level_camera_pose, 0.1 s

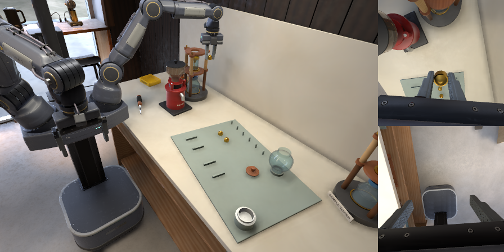R -292 463 511, 0 100 0, -80 0 -60, 110. L 132 432 1215, 0 100 0, 98 1 21, 26. Base. Camera 781, 2 60 80, 100 -4 0
R427616378500600500420500440110 L533608554500600500598501521026 B500500500

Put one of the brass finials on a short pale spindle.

L530607566500600500593500537000
